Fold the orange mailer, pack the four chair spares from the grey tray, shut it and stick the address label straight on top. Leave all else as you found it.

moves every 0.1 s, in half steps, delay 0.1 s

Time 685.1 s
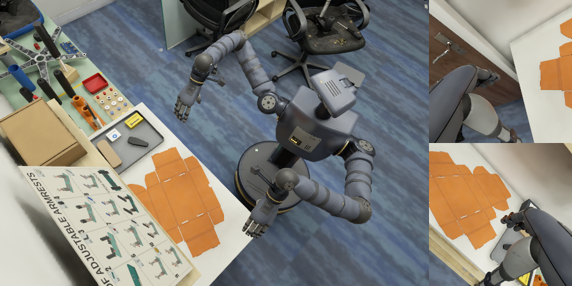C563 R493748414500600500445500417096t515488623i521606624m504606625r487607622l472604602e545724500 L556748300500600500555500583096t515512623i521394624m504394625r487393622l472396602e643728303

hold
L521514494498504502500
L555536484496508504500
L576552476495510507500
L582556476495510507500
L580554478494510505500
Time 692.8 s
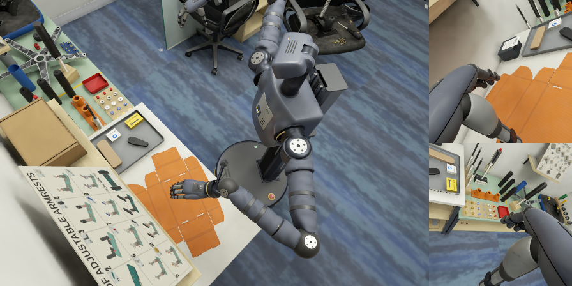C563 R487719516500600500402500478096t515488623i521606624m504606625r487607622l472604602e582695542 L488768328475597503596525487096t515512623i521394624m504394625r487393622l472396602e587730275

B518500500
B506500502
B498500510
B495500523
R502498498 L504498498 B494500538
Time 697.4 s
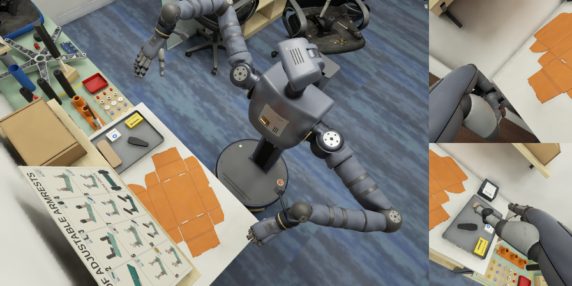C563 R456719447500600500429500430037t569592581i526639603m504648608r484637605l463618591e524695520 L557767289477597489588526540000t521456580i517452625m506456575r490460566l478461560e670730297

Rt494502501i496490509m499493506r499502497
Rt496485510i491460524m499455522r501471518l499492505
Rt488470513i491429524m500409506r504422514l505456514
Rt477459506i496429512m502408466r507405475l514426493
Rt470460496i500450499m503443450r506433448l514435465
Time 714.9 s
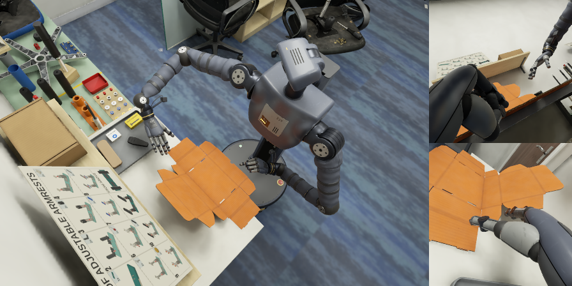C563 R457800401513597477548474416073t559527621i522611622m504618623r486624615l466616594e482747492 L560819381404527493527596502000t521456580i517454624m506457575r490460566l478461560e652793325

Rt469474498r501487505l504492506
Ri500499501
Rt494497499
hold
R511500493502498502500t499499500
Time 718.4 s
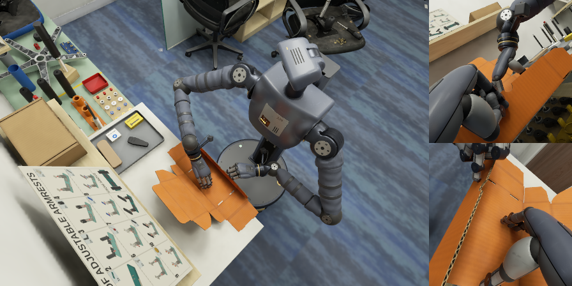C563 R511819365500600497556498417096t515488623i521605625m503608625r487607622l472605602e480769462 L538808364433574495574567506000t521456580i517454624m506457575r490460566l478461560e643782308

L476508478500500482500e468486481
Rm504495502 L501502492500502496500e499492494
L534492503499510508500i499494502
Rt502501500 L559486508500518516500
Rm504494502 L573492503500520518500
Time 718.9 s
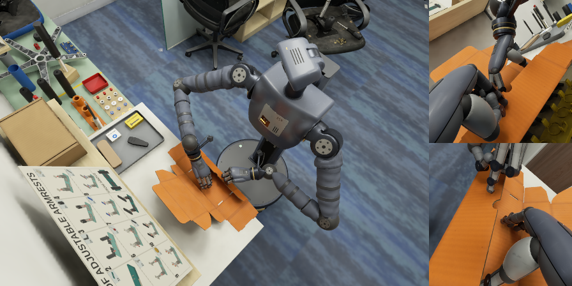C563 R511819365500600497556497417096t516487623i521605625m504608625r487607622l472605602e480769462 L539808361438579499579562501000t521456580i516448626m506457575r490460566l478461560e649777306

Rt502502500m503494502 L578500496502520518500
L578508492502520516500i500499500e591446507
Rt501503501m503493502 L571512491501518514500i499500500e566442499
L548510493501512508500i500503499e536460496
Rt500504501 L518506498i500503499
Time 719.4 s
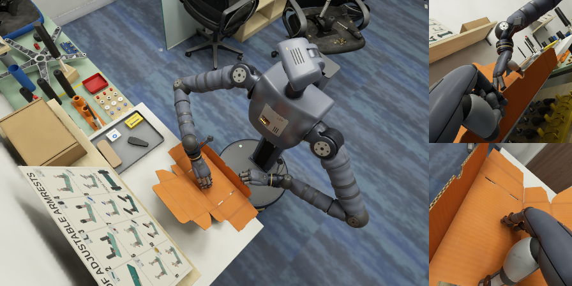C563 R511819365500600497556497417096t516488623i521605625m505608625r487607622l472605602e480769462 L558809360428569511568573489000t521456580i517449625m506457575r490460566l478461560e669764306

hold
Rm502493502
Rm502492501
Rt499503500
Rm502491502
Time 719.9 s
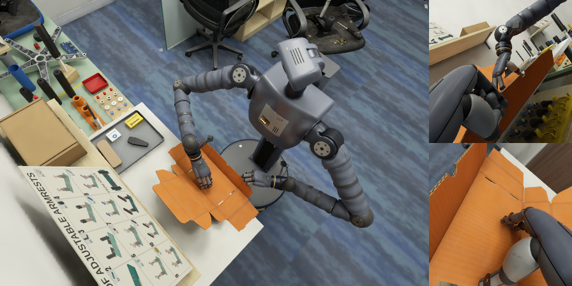C563 R511819365500600497556498417096t517490623i521605625m505608625r487607622l472605602e480769462 L559809361428568512567573489000t521456580i517452625m506457575r490460566l478461560e669764306

hold
Rt499502500m501491502
Rt499503501
Rm501491502
Rt499503501m501491502
Rm501491502
hold
Rt498502500
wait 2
Rt499503500m500491502
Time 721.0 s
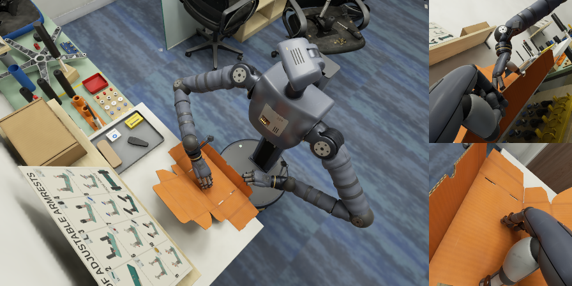C563 R511819365501600497556498417096t515490623i521605625m504606625r487607622l472605602e480769462 L559809361428568512567573489000t521456580i517452625m506457575r490460566l478461560e669764306

Rt499503501
hold
Rt499502501
hold
hold
Rt500502500
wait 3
Rm500492503
Rt500503501
hold
Rm500493502
Rt500502500
Rm500494501
Rt501502500
hold
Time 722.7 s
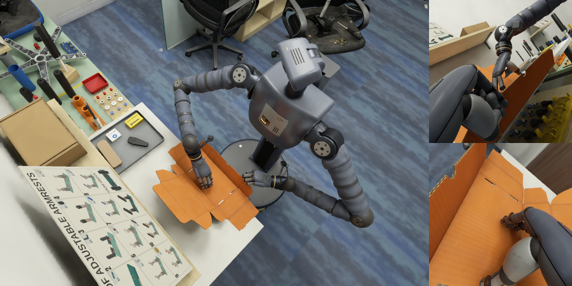C563 R511819365501600497557497418096t515491623i521605625m504606626r487607622l472605602e480769462 L559809361428568512567573489000t521456580i517452625m506457575r490460566l478461560e669764306

hold
hold
Rm500494501
hold
Rt501501501
hold
Rm500495502
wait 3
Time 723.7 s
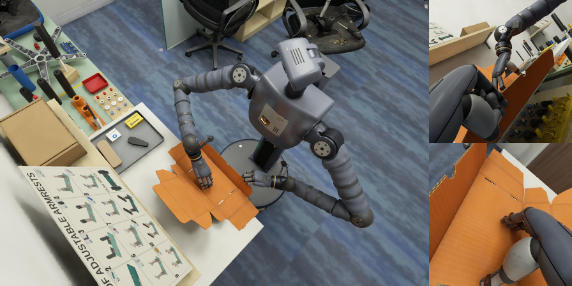C563 R511819365500600497557498418096t515491623i521605625m504606625r487607622l472605602e480769462 L559809361428568512567573489000t521456580i517452625m506457575r490460566l478461560e669764306

Rt502501500
hold
Rm499496502
Rm499496501
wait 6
Rm500497502
hold
hold
hold
Rm499497501
hold
hold
hold
hold
hold
Rt502501500
hold
hold
hold
hold
hold
Rm499498501
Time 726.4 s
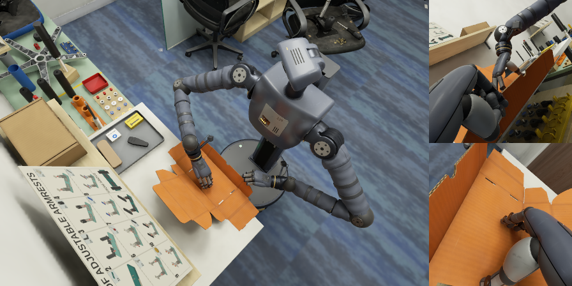C563 R511819365500600498557498418096t515491623i521605625m504606625r487607622l472605602e480769462 L559809361428568512567573489000t521456580i517452625m506457575r490460566l478461560e669764306

hold
hold
hold
hold
hold
Rt503501501
hold
Rm500498502
Rt503501500
hold
hold
Rm499498501
hold
hold
Rt502501500
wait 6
Rt501501501
hold
Rt501501500
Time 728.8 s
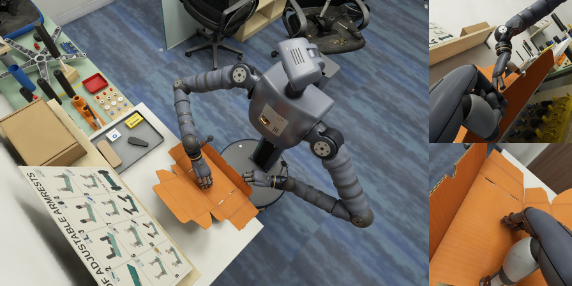C563 R511819365501600497557498418096t516491623i521605625m504606625r487607622l472605602e480769462 L559809361428568512567573489000t521456580i517452625m506457575r490460566l478461560e669764306

Rm499498501
hold
hold
hold
Rm499498501
hold
hold
hold
hold
hold
Rm499497501
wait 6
Rm500497501
hold
hold
hold
hold
Rm500497502
hold
hold
Rm499497502
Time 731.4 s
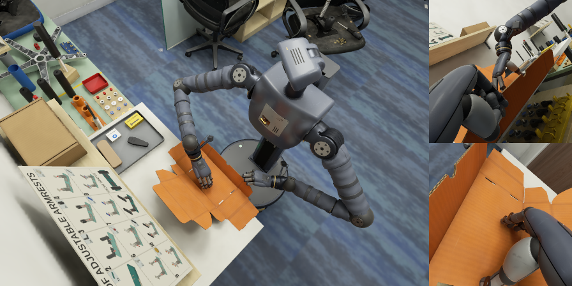C563 R511819365501600497557498418096t516491622i521605625m504606625r487607622l472605602e480769462 L559809361428568512567573489000t521456580i517452625m506457575r490460566l478461560e669764306

hold
hold
hold
hold
hold
hold
Rt502501500
hold
hold
hold
hold
Rm499497501
hold
hold
hold
hold
hold
hold
hold
hold
hold
hold
hold
hold
Rm500496501
hold
hold
hold
Rm499496502
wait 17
Rt501501501
hold
hold
Rt501501500
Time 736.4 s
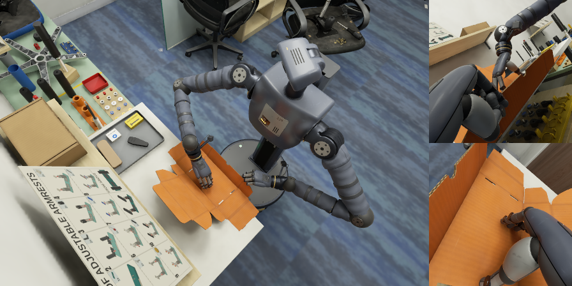C563 R511819365501600497557498418096t516491622i521605625m504606625r487607622l472605602e480769462 L559809361428568512567573489000t521456580i517452625m506457575r490460566l478461560e669764306

hold
hold
Rm500497501
hold
hold
hold
hold
hold
hold
hold
hold
Rm499497502
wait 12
Rm500497501
hold
hold
hold
hold
hold
hold
hold
hold
Rm499498501
hold
hold
hold
hold
hold
hold
hold
hold
hold
Rm500497501
hold
hold
hold
hold
hold
hold
hold
Rm499497502
hold
hold
hold
hold
hold
hold
hold
hold
hold
Rm500497501
hold
hold
hold
hold
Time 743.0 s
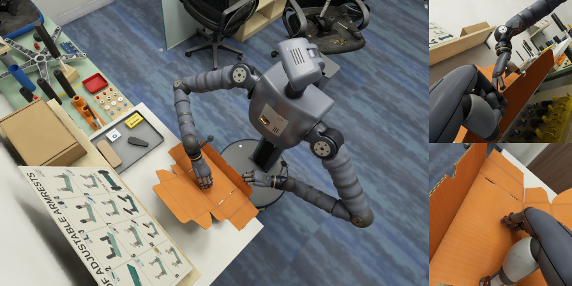C563 R511819365501600497557497418096t516491622i521605625m504606626r487607622l472605602e480769462 L559809361428568512567573489000t521456580i517452625m506457575r490460566l478461560e669764306

hold
hold
hold
hold
hold
hold
hold
hold
hold
Rm499497502
hold
hold
hold
hold
hold
hold
hold
hold
hold
Rm500498501
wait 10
Rm499497500
hold
hold
hold
Rm500497502
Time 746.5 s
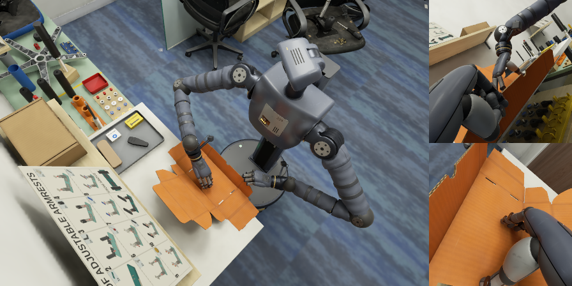C563 R511819365500600498557498418096t516491622i521605625m504606625r487607622l472605602e480769462 L559809361428568512567573489000t521456580i517452625m506457575r490460566l478461560e669764306

hold
hold
hold
hold
hold
hold
Rm499497502
hold
hold
hold
hold
hold
hold
hold
hold
hold
hold
hold
hold
hold
Rm500498501
hold
hold
hold
hold
hold
Rt500501500
hold
hold
hold
hold
Rm500497502
hold
hold
Rm499497501
hold
hold
hold
hold
hold
hold
hold
hold
hold
hold
Rm500497501
hold
hold
hold
hold
hold
Rm500496502
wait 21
Rm499496501
hold
hold
hold
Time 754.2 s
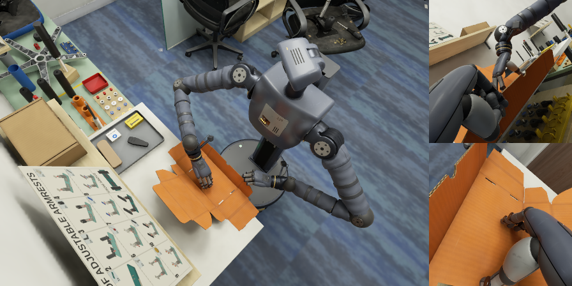C563 R511819365501600498557498418096t516491622i521605625m504606625r487607622l472605602e480769462 L559809361428568512567573489000t521456580i517452625m506457575r490460566l478461560e669764306

hold
Rm500496502
hold
hold
hold
hold
hold
hold
hold
hold
hold
hold
hold
hold
hold
hold
hold
hold
Rm500496501
hold
hold
hold
hold
hold
hold
Rm500496502
hold
hold
hold
hold
hold
hold
hold
hold
hold
hold
hold
hold
hold
hold
hold
Rm499496501
hold
hold
hold
hold
hold
Rm500496502
hold
hold
hold
hold
hold
hold
hold
hold
hold
hold
hold
Rt500501500
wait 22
Rm500496501
hold
hold
hold
hold
hold
hold
Rm500495502
hold
hold
hold
hold
hold
hold
hold
hold
hold
hold
Rt499501501
hold
hold
hold
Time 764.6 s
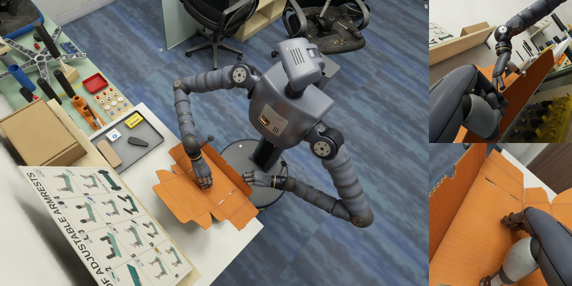C563 R511819365501600498556498418096t516491623i521605625m504606625r487607622l472605602e480769462 L559809361428568512567573489000t521456580i517452625m506457575r490460566l478461560e669764306

hold
hold
hold
Rm500496502
Rm500496502
Rm500497501
Rt499502500
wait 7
L509508489499500486500
L520516482495500470500
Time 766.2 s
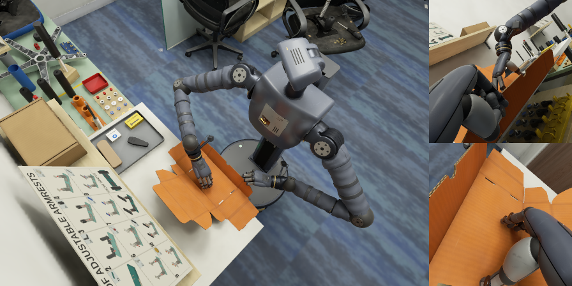C563 R511819365501600498556498417096t516491622i521605625m504606625r487607622l472605602e480769462 L560810360431571512570570488000t521456580i517452625m506457575r490460566l478461560e670763306

L524516479494500464500
L522516482494500464500
L520518482495502474500
L518516478499504486500
Rt500502501 L510512479502504500500
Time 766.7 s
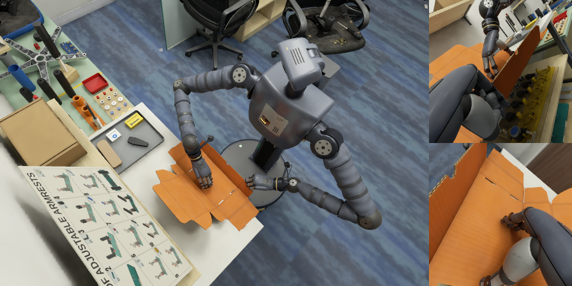C563 R511819365500600498556498417096t516491622i521605625m504606625r487607622l472605602e480769462 L567814355451587509585550484000t521456580i517452625m506457575r490459566l478461560e672754303

L504514478503504512500
L504516480505506514500
L506520477505504514500
Rt500501500 L502522478505504514500m501501499
Rm501496502 L500522482505506514500
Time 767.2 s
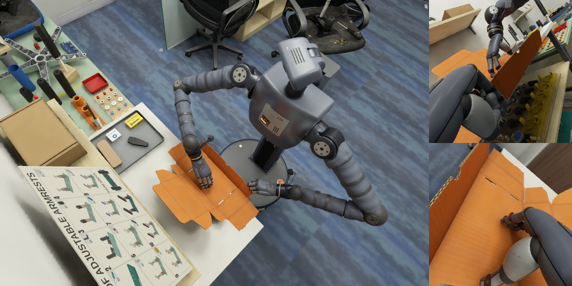C563 R511819365500600498556498417096t515492623i521605625m504607625r487607622l472605602e480769462 L568816350440579513577561482000t521456580i517452625m506456575r490459566l478461560e677754306

L500520484507506513500r500501500
Rt500501500 L500522480510508519500
L500524478511510527500
L502522484508510519500
L499508494505506508500r501500499
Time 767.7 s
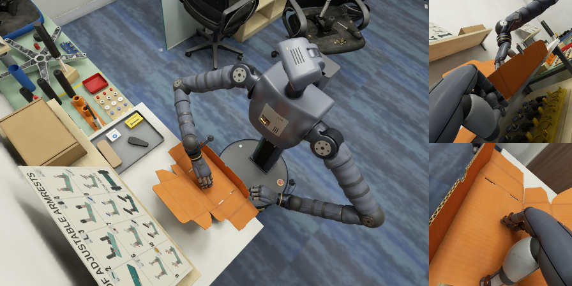C563 R511819365501600497556498417096t516491623i521605625m504606626r487607622l472605602e480769462 L569819346427565522562576480000t521456580i517452625m507457574r490460566l478461560e673756304

Lr501500499
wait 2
Lr499500500
Rt500501500m500497501 Lm499499500
hold
Lr500499501
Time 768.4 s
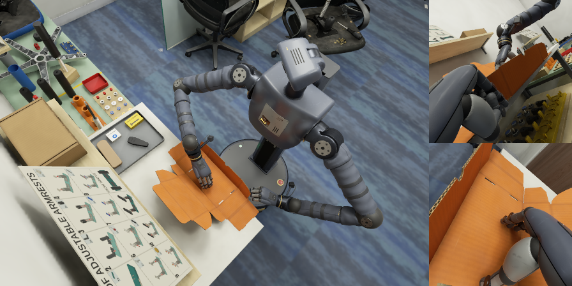C563 R511819365501600497556498417096t516491622i521605625m504606625r487607622l472605602e480769462 L569819345427564523561577481000t521456580i517452625m506457574r490460566l478461560e672756304

Lm500500501
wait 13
Lr500501500
hold
hold
Lm501500500
hold
Lr500499500
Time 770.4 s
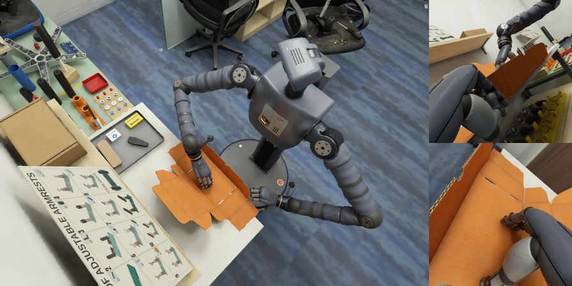C563 R511819365500600498556498417096t516491622i521605625m504606625r487607622l472605602e480769462 L569819346427564523561577481000t521456580i517452625m506456575r490460566l478461560e672756304

Lm500500499
Rm499496501
hold
hold
Lm500500501
Rm500496501
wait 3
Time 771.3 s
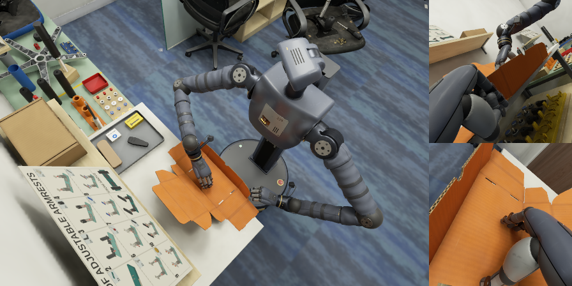C563 R511819365500600498557498418096t516491622i521605625m504606625r487607622l472605602e480769462 L569819346427564523561577481000t521456580i517452625m506457574r490460566l478461560e672756304

Rt501501500m500496502
hold
Lr499500500
Lm499500500
Rm500496502
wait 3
Rm501496502 Lr501500500
Lm501500500
hold
hold
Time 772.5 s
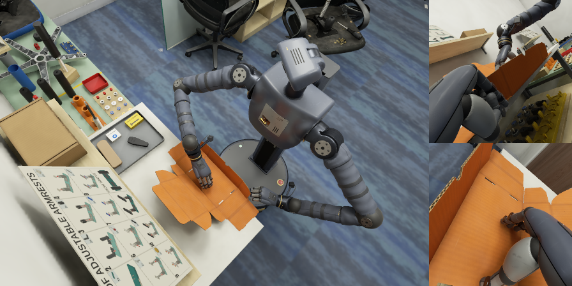C563 R511819365501600497556497418096t516491622i521605625m504606626r487607622l472605602e480769462 L569819346427564523561577481000t521456580i517452625m506457574r490460566l478461560e672756304

Rm500496501
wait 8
Lm499499500
Lr499500500
hold
hold
Lm501500500
Rm500496501
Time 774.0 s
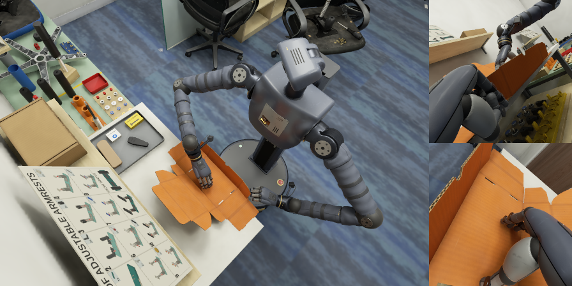C563 R511819365500600497556498418096t516491622i521605625m504606625r487607622l472605602e480769462 L569819345427564523561577481000t521456580i517452625m505456574r489460566l478461560e672756304

Lm501501500
hold
Lr501500501
hold
Rm500496502
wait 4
Lr499500499
hold
hold
hold
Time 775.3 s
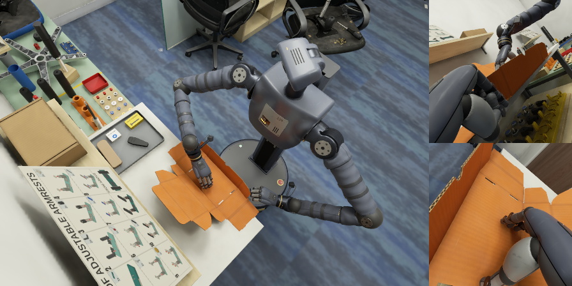C563 R511819365500600497557498418096t516491622i521605625m504606625r487607622l472605602e480769462 L569819346427564523561577481000t521456580i517452625m506457574r490460566l478461560e672756304

Lm499499500
hold
hold
hold
Lr501499501
Lm501500500
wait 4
Lr499500500
Lm500501501
Lr499501499
Lm499500501
hold
hold
hold
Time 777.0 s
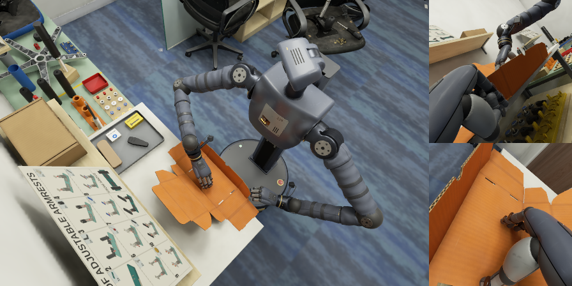C563 R511819365500600497557498418096t516491622i521605625m504607625r487607622l472605602e480769462 L569819346427564523561577481000t521456580i517452624m506457574r490460566l478461560e672756304

Lm500500499r501500501
hold
hold
hold
Lr500499500
hold
hold
Lr499500500
Rt501501501
Rt501501500 Lm501500500
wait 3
Lm500499501
hold
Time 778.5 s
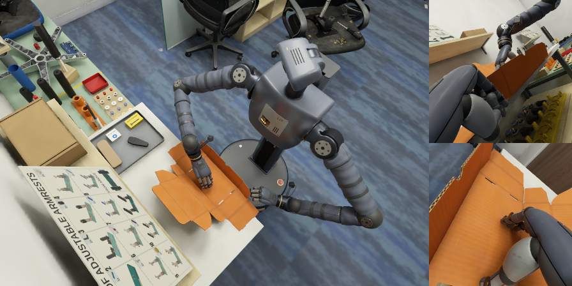C563 R511819365501600497557497418096t516491622i521605625m504606625r487607622l472605602e480769462 L569819345427564523561577481000t521456580i517452624m506457574r490460566l478461560e672756304

Lr501500500
Rm499496501
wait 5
Rm500496502
hold
Rt502501501 Lm500500499
Lr499500500
hold
Lm499501500
hold
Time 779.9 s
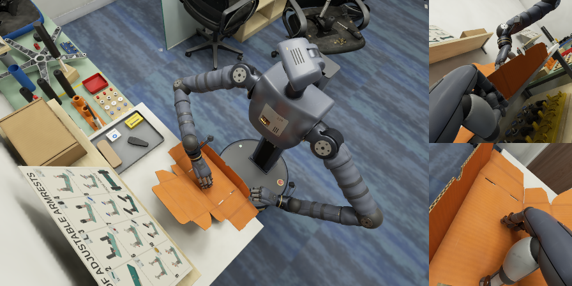C563 R511819365500600497557498418096t516491623i521605625m504606625r487607622l472605602e480769462 L569819345427564523561577481000t521456580i517452624m506457574r490460566l478461560e672756304

hold
Rm500496501
Lm501500500
hold
Lr501500500
hold
hold
Lm500499500
hold
Lr499500500
Lm500500501
Rm500497502
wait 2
L498502500500498498500
L503504506499492488500
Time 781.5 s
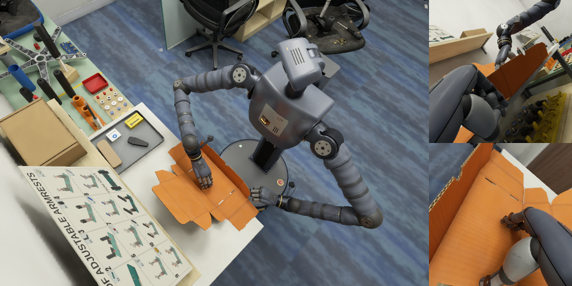C563 R511819365500600497557498418096t516491623i521605625m504606626r487607622l472605602e480769462 L569819345427564523561577481000t521456580i517452624m506457574r490460566l478461560e672756304

L507504511496486478500m499500500
Rm500497501 L507506513495482474500r501500500e517490508
L506506516495482472500
L506506516495484470500m501500500r500500501
L508506515495484472500m501500500
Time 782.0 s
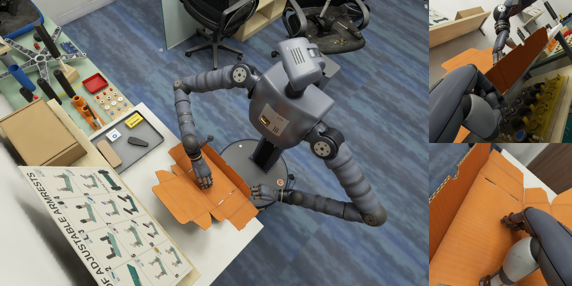C563 R511819365501600497557498418096t516491623i521605625m504606625r487607622l472605602e480769462 L571821348439579511578562489000t521456580i517452624m505457575r491460566l478461560e677754307

L507506513495482474500
L507508511495484474500
L507506507496490480500
hold
L500502500
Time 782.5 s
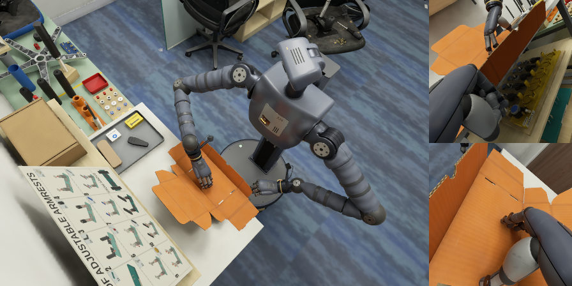C563 R511819365500600498557498418096t516491623i521605625m504606625r487607622l472605602e480769462 L574823351456590501590544498000t521456580i517452624m506456575r490460567l478461560e676756307

hold
Rm500498501
hold
hold
L498502498
hold
L498500498
hold
L500500498
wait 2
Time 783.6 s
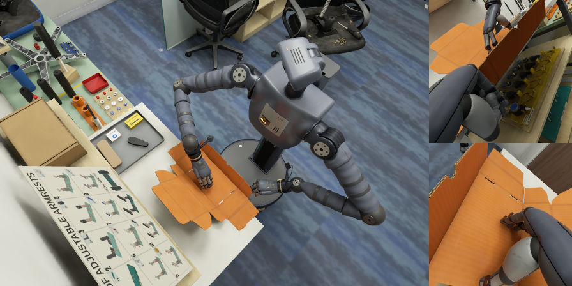C563 R511819365500600498557498418096t516491623i521605625m504606625r487607622l472605602e480769462 L574823351456590501590544498000t521456580i517452624m506456575r490460567l478461560e676756307

hold
Rt501501500 Le505504506
Le516510517
Rm499498501 Le523514526
Le525514532
Le525516534
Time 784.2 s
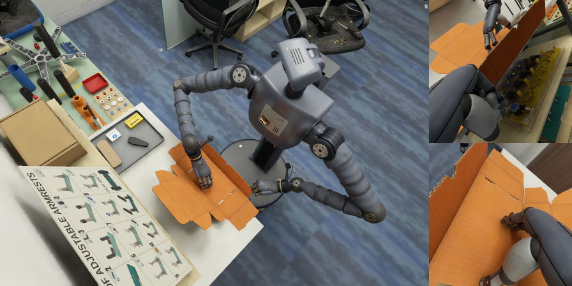C563 R511819365500600498557498418096t516491622i521605625m504607625r487607622l472605602e480769462 L574823351456590501590544498000t521456580i517452624m506456575r490460567l478461560e681759312

Le526518536
Le524518538
Le522516538
Le522518540
Le520518540
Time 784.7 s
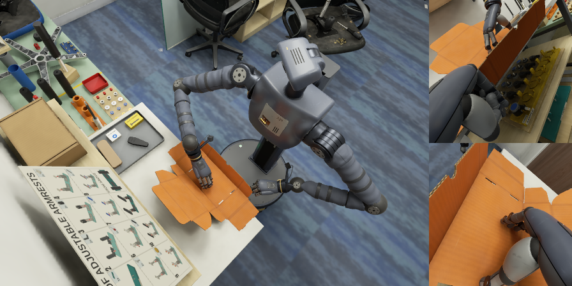C563 R511819365500600498557498418096t516491622i521605625m504607625r487607622l472605602e480769462 L574823351456590501590544498000t521456580i517452624m506456575r490460567l478461560e687763322

Rm500497502 Le518518540
Le514518541
Le514516537
Le512514535
Le510514535
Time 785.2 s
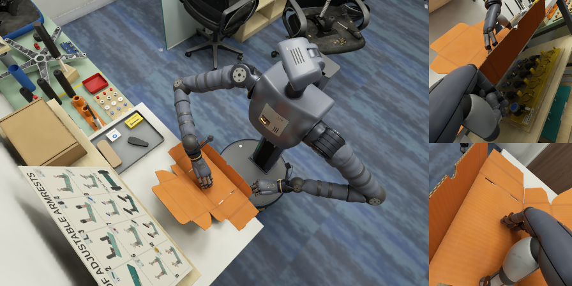C563 R511819365501600497557498418096t516491622i521605625m504606625r487607622l472605602e480769462 L574823351456590501590544498000t521456580i517452624m506456575r490460567l478461560e691768333

Le510514535
Le508516535
Le508514535
Le506514538
Le504516540
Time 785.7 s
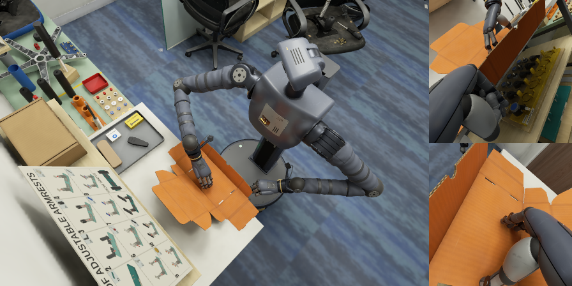C563 R511819365501600497557498418096t516491622i521605625m504606626r487607622l472605602e480769462 L574823351456590501590544498000t521456580i517452624m506456575r490460567l478461560e694771343

Le504514536
hold
hold
Rm500498501
hold
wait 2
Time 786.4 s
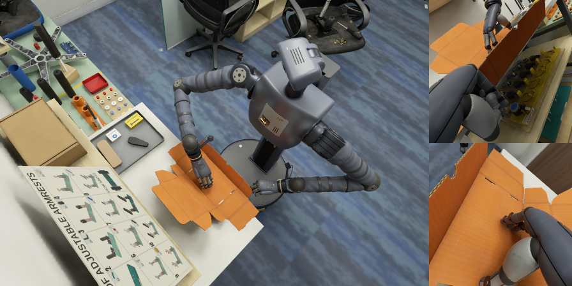C563 R511819365500600497557498418096t516491622i521605625m504606625r487607622l472605602e480769462 L574823351456590501590544498000t521456580i517452624m506456575r490460567l478461560e694773347

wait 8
Rt500501500m500497500
hold
hold
hold
Rm500497502
hold
hold
Rm500497502
hold
hold
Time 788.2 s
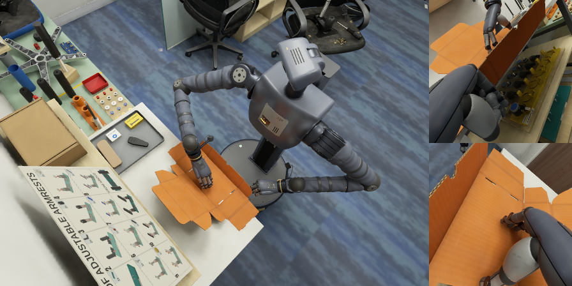C563 R511819365500600497557498418096t516491622i521605625m504607625r487607622l472605602e480769462 L574823351456590501590544498000t521456580i517452624m506456575r490460567l478461560e694773347

hold
hold
hold
hold
hold
hold
hold
Rm500496502
hold
hold
hold
hold
hold
hold
hold
hold
hold
hold
hold
hold
hold
hold
Rm500496501
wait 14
Rm501496502
hold
hold
hold
Rm500496501
hold
hold
hold
hold
hold
hold
hold
hold
hold
Rm500496502
hold
hold
hold
hold
hold
hold
hold
hold
hold
Rm500496501
hold
Rt499501500
hold
hold
hold
hold
hold
hold
hold
Rm500496502
hold
hold
hold
hold
hold
hold
hold
hold
hold
hold
hold
hold
Rm500496501
hold
hold
hold
hold
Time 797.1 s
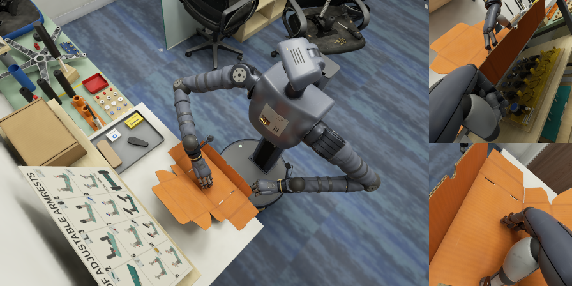C563 R511819365500600498556498417096t516491622i521605625m504606625r487607622l472605602e480769462 L574823351456590501590544498000t521456580i517452624m506456575r490460567l478461560e694773347

hold
L493498495503508512500
L489496489505518526500
L488496483505520530500
Rm501496502 L488494481505518530500
L488494483505518528500r500500499
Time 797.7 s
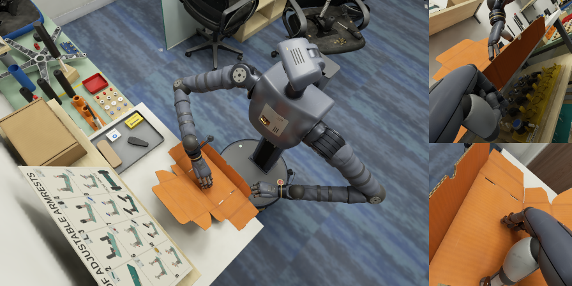C563 R511819365501600498556498417096t516491622i521605625m504606625r487607622l472605602e480769462 L571821348439579511578562488000t521456580i517452624m506456575r490460567l478461560e689765327

L488494481505520528500
L484490478506520523500
L475486474506522518500
L465482471503522512500
L457478468501524506500
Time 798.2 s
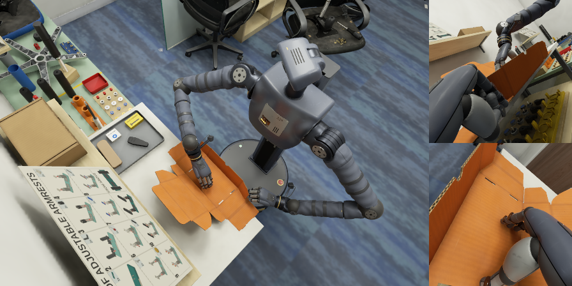C563 R511819365501600497556498417096t516491622i521605625m504606625r487607622l472605602e480769462 L565817343429565527561576477000t521456580i517452624m506457574r490460566l478461560e678763312

L447476475500526502500
L440478484500526500500
L440482500500528498500
L441486516500530498500
L449494529502528500500i500498501
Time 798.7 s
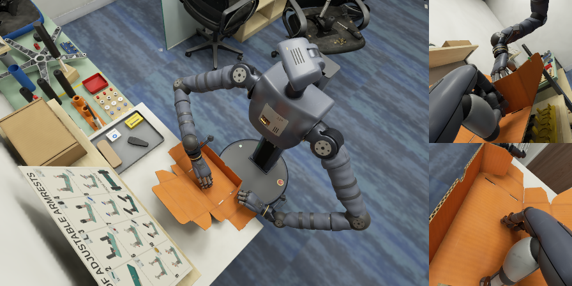C563 R511819365501600497556498417096t516491622i521605625m504606625r487607622l472605602e480769462 L551812342438565545552576462000t521456580i518454624m506457574r490460566l478461560e660765302

Rm500496501 L459500536502524500500
L472506541500518500500
L484508540500514500500
L496510537500512500500i499498501
L501512530500510500500
